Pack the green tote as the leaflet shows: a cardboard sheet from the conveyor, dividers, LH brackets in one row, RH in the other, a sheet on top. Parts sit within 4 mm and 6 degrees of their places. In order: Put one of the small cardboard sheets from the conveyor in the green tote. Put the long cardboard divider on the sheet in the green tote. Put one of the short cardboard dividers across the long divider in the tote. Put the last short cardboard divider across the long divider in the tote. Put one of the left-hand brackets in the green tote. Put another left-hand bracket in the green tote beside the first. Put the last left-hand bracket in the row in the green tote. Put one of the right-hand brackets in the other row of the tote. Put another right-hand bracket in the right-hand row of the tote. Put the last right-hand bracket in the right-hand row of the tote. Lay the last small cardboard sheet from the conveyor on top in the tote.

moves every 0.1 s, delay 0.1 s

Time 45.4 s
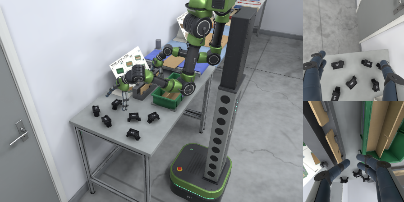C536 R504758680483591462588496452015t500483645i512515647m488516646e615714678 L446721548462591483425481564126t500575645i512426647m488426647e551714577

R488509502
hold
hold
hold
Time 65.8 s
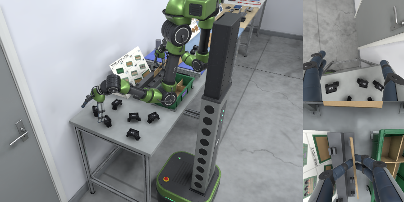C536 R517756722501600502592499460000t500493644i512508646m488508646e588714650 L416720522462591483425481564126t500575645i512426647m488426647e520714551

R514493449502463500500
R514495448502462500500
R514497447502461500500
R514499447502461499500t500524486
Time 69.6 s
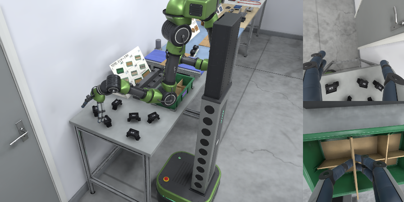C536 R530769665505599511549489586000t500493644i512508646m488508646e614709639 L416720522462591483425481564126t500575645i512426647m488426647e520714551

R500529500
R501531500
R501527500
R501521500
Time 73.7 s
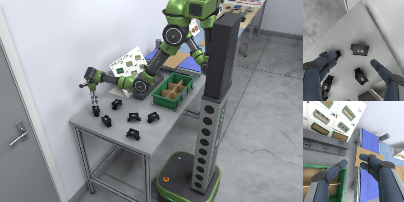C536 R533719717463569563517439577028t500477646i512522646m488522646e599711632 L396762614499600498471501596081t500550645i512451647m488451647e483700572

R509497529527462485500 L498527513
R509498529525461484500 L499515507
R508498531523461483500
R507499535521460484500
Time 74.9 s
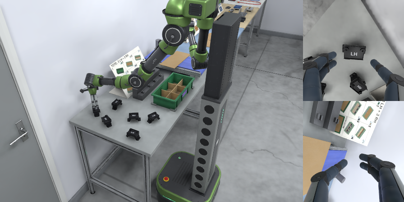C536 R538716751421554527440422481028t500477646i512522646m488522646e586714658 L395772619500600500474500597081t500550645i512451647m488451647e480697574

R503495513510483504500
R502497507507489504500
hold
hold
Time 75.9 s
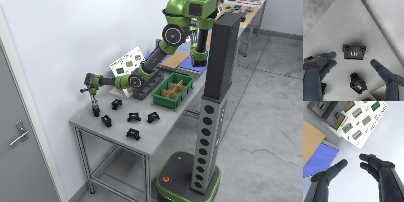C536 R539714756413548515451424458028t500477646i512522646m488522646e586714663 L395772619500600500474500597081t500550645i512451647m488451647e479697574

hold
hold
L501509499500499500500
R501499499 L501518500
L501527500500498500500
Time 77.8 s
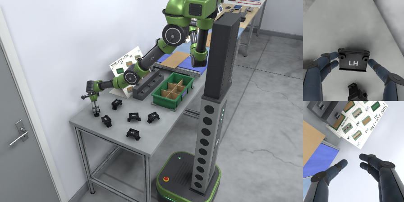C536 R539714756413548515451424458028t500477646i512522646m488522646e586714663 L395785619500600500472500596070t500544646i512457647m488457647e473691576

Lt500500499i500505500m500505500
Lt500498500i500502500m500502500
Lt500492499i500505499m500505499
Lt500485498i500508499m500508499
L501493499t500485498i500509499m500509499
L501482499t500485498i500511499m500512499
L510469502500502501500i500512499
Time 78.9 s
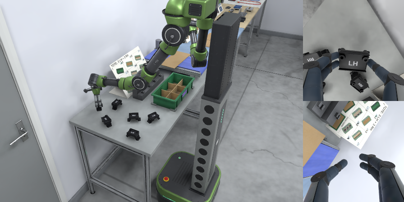C536 R539714756413548515451424458028t500477646i512522646m488522646e586714663 L405770622499600500479500598065t500541645i512459647m488459647e490703573

L572469520498513500500
L574474521499513500500
L576479521499514499500
L577484522499514499500
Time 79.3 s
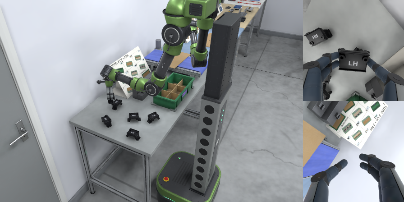C536 R539714756413548515451424458028t500477646i512522646m488522646e586714663 L427761628498600499492501600065t500541645i512459647m488459647e503709571

L578488522498514499500
L579491522498514499500
L579494522499514499500
L579497522499514499500
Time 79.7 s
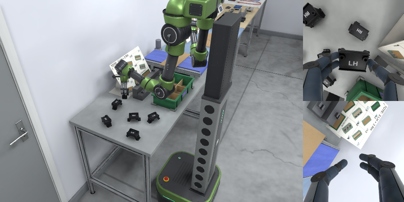C536 R539714756413548515451424458028t500477646i512522646m488522646e586714663 L453757636498600497508504600065t500541645i512459647m488459647e518713566

L579499522499514499500
L578500522499514499500
L578501522499515499500
L578502522499514499500
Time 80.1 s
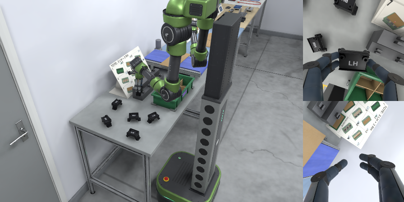C536 R539714756413548515451424458028t500477646i512522646m488522646e586714663 L483757644497600495526506596065t500541645i512459647m488459647e529714560

L578502522499514499500
L575502521499514499500
L568500519499513499500
L557499516499510499500
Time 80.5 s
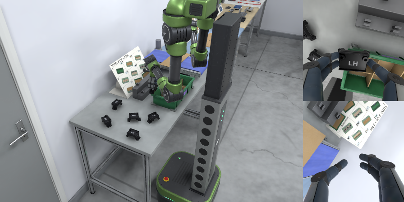C536 R539714756413548515451424458028t500477646i512522646m488522646e586714663 L505757650496600494540507591065t500541645i512459647m488459647e530714558

L542499511500507499500
L528499507500505499500
L514500503
hold
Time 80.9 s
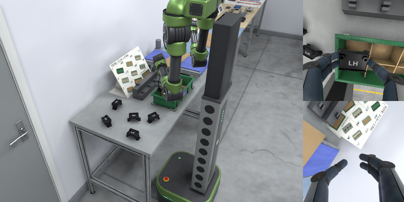C536 R539714756413548515451424458028t500477646i512522646m488522646e586714663 L519757654496600493548508588065t500541645i512459647m488459647e531714559

hold
L501499499
hold
L501500499
L501508499
L500517498500501499500
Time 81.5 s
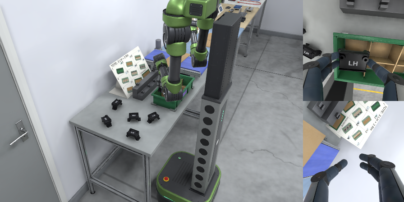C536 R539714756413548515451424458028t500477646i512522646m488522646e586714663 L519758655496600493548508587065t500541645i512459647m488459647e530714559

L500529498
L499537498
L500540498
L500538498
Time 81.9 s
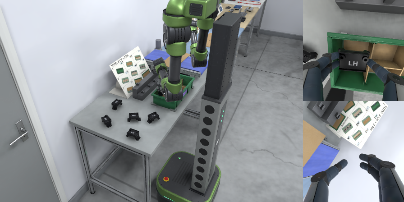C536 R539714756413548515451424458028t500477646i512522646m488522646e586714663 L519768654497600493549507587065t500541645i512459647m488459647e531714559

L500531499
L500524499
L500518499
L501514499
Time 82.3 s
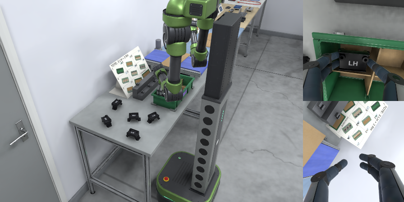C536 R539714756413548515451424458028t500477646i512522646m488522646e586714663 L519778654497600493549508587065t500541645i512459647m488459647e531714559

L501508498
hold
hold
L500500499
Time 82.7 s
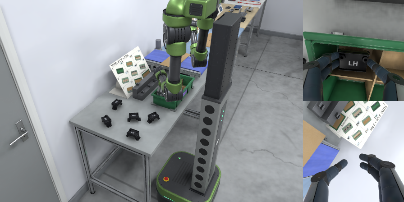C536 R539714756413548515451424458028t500477646i512522646m488522646e586714663 L519781654497600493549507587065t500541645i512459647m488459647e531714559

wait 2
L500500499t500492499i500506499m500507499
Lt500499500i500501500m500501500
Lt500501500i500499500m500499500
L501498499t500503500i500497500m500497500
L502494501t500504500i500496500m500496500
L503489502t500508500i500494500m500494500
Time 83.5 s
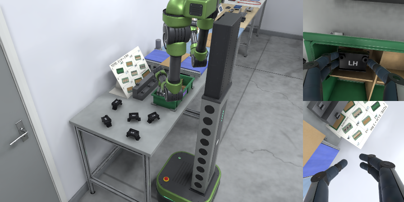C536 R539714756413548515451424458028t500477646i512522646m488522646e586714663 L519781654497600493549507587069t500543645i512457647m488456647e530714559

L503482504t500509500
L503477504t500509500
L503475504t500509500
L502476502t500508500
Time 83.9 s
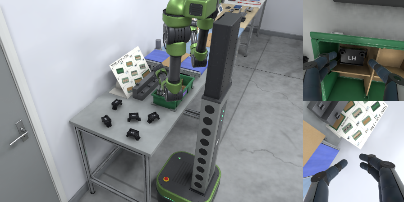C536 R539714756413548515451424458028t500477646i512522646m488522646e586714663 L520777656497600493549507587078t500547645i512452647m488452647e530714559

L501484500t500501500
Lt500497500
L501497498t500496500
hold
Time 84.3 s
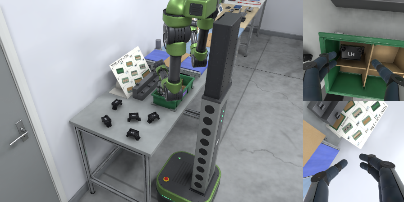C536 R539714756413547515451424458028t500477646i512522646m488522646e586714663 L520771657497600493549507587084t500553645i512451647m488451647e530714560

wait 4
L500500498
hold
hold
hold
L499491495500501500500
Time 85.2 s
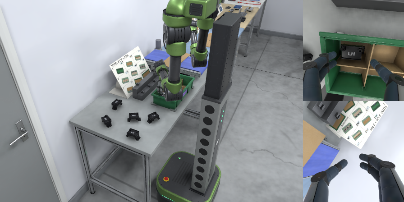C536 R539714756413548515451424458028t500477646i512522646m488522646e586714663 L520771656497600493549507587081t500550645i512451647m488451647e530714560

L497483489500502500500
L491481471501506500500
L486486452501510499500
L481491436502513498500
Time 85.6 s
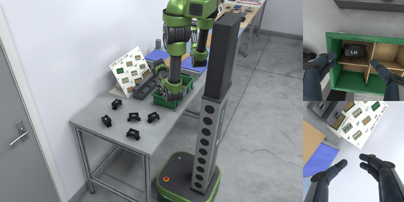C536 R539714756413547515451424458028t500477646i512522646m488522646e586714663 L518766651497600494552507585081t500550645i512451647m488451647e532714553

L479494429502514498500
L479497427502515498500
L479501427501515499500
L479506428501515499500
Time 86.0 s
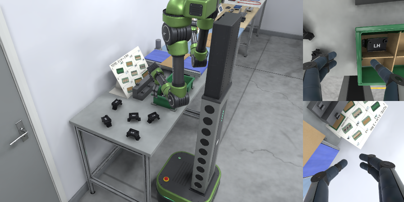C536 R539714755413547515451424458028t500477646i512522646m488522646e586714663 L512764631499600497564503577081t500550645i512451647m488451647e538713541

L480511431501515499500
L482515438501513499500
L485517447501511499500
L489515460501509499500
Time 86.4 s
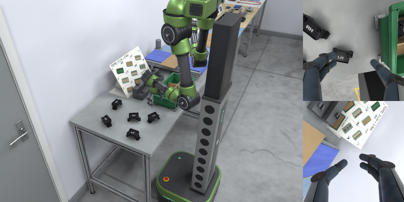C536 R539714756413547515451424458028t500477646i512522646m488522646e586714663 L505767608500600499576501565081t500550645i512451647m488451647e552710535

L492512472500506500500
L496507484
hold
hold
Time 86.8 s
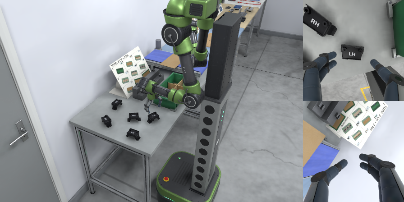C536 R539714756413548515451424458028t500477646i512522646m488522646e586714663 L501771597501600501581499558081t500550645i512451647m488451647e558709538

hold
L500500499
hold
L500505499500501500500
L499514499
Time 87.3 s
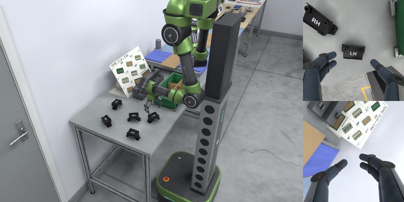C536 R539714756413548515451424458028t500477646i512522646m488522646e586714663 L501772596500600500581500558081t500550645i512451647m488451647e558709538

L499523499
L500529499500501500500
L501529499
L501526499
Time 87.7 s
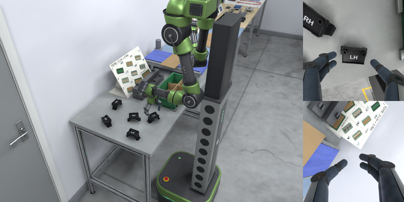C536 R539714756413548515451424458028t500477646i512522646m488522646e586714663 L501779596500600500582500557081t500550645i512451647m488451647e557709539

L501518499
L500510499
hold
hold
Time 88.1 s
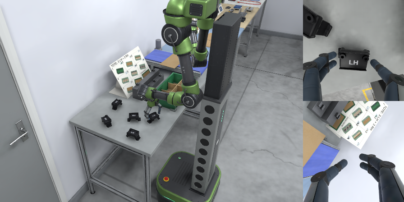C536 R539714756413548515451424458028t500477646i512522646m488522646e586714663 L501785596500600500582500557081t500550645i512451647m488451647e556710540

hold
Lt500495500i500504500m500504500
Li500505500m500505500
Lt500495500i500505500
Lt500495500i500505500m500505500
Lt500495500i500505500m500505500
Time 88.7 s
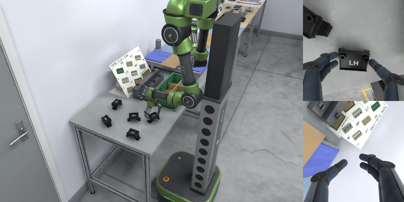C536 R539714756413548515451424458028t500477646i512522646m488522646e586714663 L501785596500600500582500557073t500546645i512455647m488455647e556710540

Lt500495500i500505500m500505500
Lt500499500i500501500m500505500
Lt500495500i500503500m500503500
Lt500490499i500507499m500507499
Lt500485498i500511499m500510499
L501498499
L501491499t500485498i500512499m500512499
L501480499t500486498
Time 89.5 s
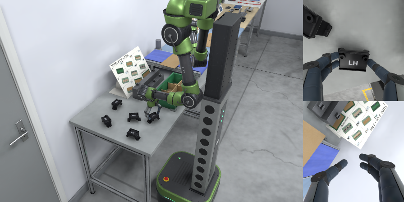C536 R539714756413548515451424458028t500477646i512522646m488522646e586714663 L501785596500600500582500557065t500541645i512459647m488459647e556709539

L501465500500498500500
L501451500500495500500
L503444501500489500500
L504444501500483500500
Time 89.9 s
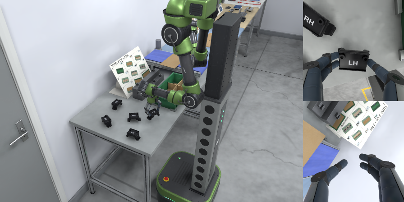C536 R539714756413548515451424458028t500477646i512522646m488522646e586714663 L501775597500600500581500559065t500541645i512459647m488459647e558709538

L505458502500479500500
L505474502500477500500
L504487502500479500500
L504492501500482500500
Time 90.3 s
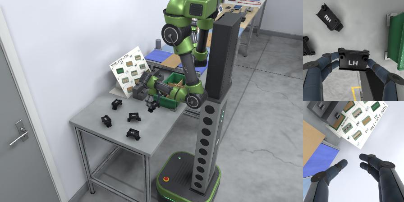C536 R539714756413547515451424458028t500477646i512522646m488522646e586714663 L502760597500600500566500575065t500541645i512459647m488459647e561707535

L503494501500487500500
L502494500500491500500
hold
hold
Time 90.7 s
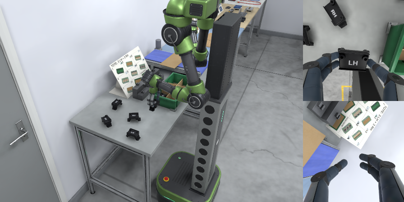C536 R539714756413548515451424458028t500477646i512522646m488522646e586714663 L503758598500600499551501586065t500541645i512459647m488459647e564705532

L500499499501499500500
hold
hold
hold
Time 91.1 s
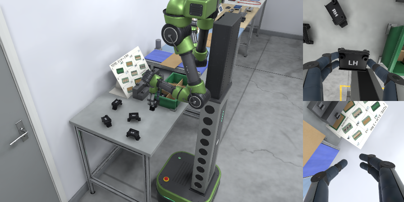C536 R539714756413548515451424458028t500477646i512522646m488522646e586714663 L503757598501600500550500587065t500541645i512459647m488459647e564705532

B500498500
B501492500
L501500500 B503482500
B505473500
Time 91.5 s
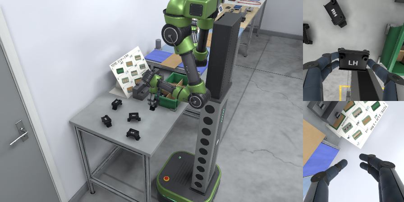C536 R540713758413548516451424458028t500477646i512522646m488522646e587714667 L504757600501600500550499587065t500541645i512459647m488459647e566705536

B507464500
B508457500
B509450500
B510446500
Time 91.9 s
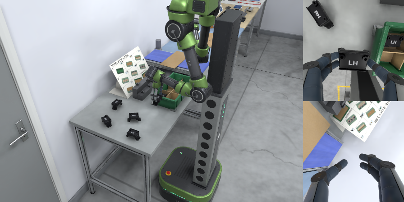C536 R546714776413548516451424458028t500477646i512522646m488522646e593714684 L511757619501600500550500587065t500541645i512459647m488459647e572705553

B510442500
B510440500
B511439500
B511440500
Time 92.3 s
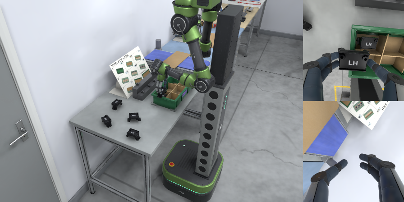C536 R554714798413548516451424458028t500477646i512522646m488522646e600714702 L519757640501600500550500587065t500541645i512459647m488459647e579705572

B510442500
B510445500
B509450500
L500499497500500500500 B508457500
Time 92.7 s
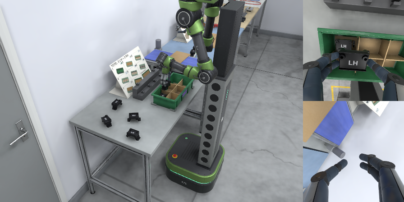C536 R563714822413547515451424458028t500477646i512522646m488522646e609714727 L528757665500600500550500587065t500541645i512459647m488459647e587705596

B506464500
B505472500
B503481500
B502491500
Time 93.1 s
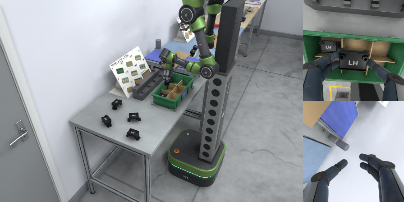C536 R568714836413547515451424458028t500477646i512522646m488522646e614714742 L533757678500600499550500587065t500541645i512459647m488459647e593705611

hold
L499500497
hold
hold
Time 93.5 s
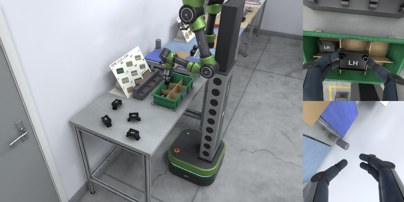C536 R568714836413548515451424458028t500477646i512522646m488522646e615714744 L533757679501600500550500587065t500541645i512459647m488459647e594705614

hold
L503508503
L504518505500499500500
R500499498 L504532504
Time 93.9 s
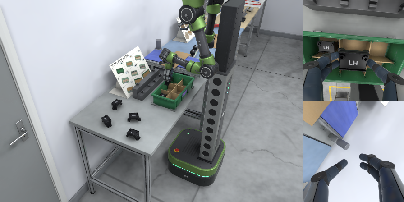C536 R569714837413547515451424458028t500477646i512522646m488522646e615714744 L533759680500600500550500587065t500541645i512459647m488459647e593705613

L502540503
L501543501
L501540500
L501532499
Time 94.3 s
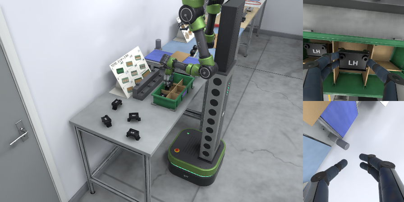C536 R568714836413548515451424458028t500477646i512522646m488522646e615714744 L534774681501600499549500587065t500541645i512459647m488459647e591706613

L501524499
L501518499
L501514499
L501509499
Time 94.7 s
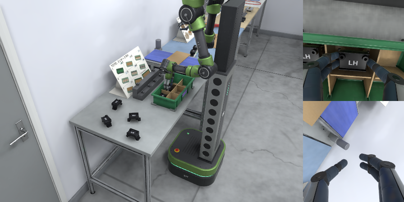C536 R568714837413548515451424458028t500477646i512522646m488522646e615714744 L534781681501600499549500587065t500541645i512459647m488459647e591706613

hold
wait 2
L500500499t500490499i500509499m500509499
L500501499t500496500i500503500m500503500
L500500499t500501500i500499500m500499500
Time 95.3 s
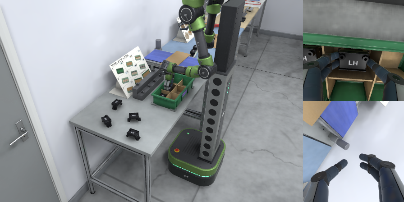C536 R568714837413548515451424458028t500477646i512522646m488522646e615714744 L534782681501600500549500587065t500541645i512459647m488459647e591706613

L500498499t500502500i500498500m500498500
L500494499t500503500i500497500m500497500
L500490499t500504500i500496500m500496500
L501483499t500507500i500495500m500495500
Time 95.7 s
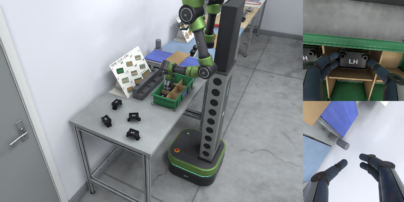C536 R568714837413548515451424458028t500477646i512522646m488522646e615714744 L534781681500600500549500587071t500544645i512456647m488456647e591706613

L501478499t500505500
L501475499
L500476499
L501484499m500499500
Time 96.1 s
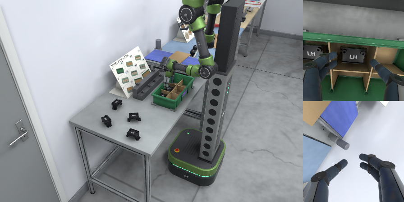C536 R568714837413547515451424458028t500477646i512522646m488522646e615714744 L534774681500600500549500587079t500549645i512452647m488452647e592706613

hold
hold
L500499499
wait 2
L498491497496501494500t500501500i500499500m500499500
